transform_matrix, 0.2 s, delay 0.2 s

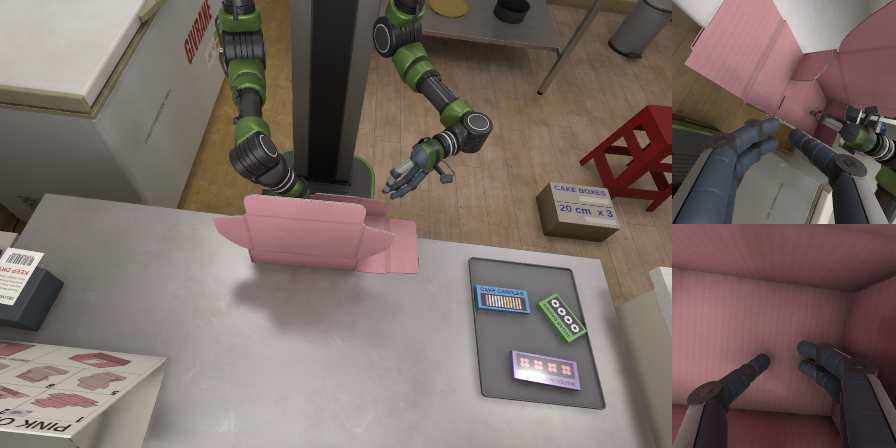R 514 -45 802, 21 0 -98, 24 -97 6, 30, tips 0 -24 145, 12 23 147, -12 23 147. L 413 191 875, 44 -60 -67, 35 -57 74, 10, tips 0 14 146, 12 -13 147, -12 -13 147. Base. Camera 984 46 1624, -52 2 -85, -9 99 8
right matrix: 0.947 0.237 0.214 0.514 0.244 -0.970 -0.004 -0.045 0.207 0.056 -0.977 0.802; gripper: 0.030; thumb: 0.000 -0.024 0.145; index: 0.012 0.023 0.147; middle: -0.012 0.023 0.147
left matrix: 0.829 0.350 0.437 0.413 0.558 -0.570 -0.603 0.191 0.038 0.743 -0.668 0.875; gripper: 0.010; thumb: 0.000 0.014 0.146; index: 0.012 -0.013 0.147; middle: -0.012 -0.013 0.147
base: 0.000 0.000 0.000

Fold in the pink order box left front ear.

right matrix: 0.949 0.233 0.211 0.513 0.242 -0.970 -0.018 -0.045 0.200 0.069 -0.977 0.790; gripper: 0.045; thumb: 0.000 -0.038 0.149; middle: -0.012 0.023 0.146
left matrix: 0.944 0.251 0.216 0.392 0.329 -0.793 -0.512 0.163 0.042 0.554 -0.831 0.827
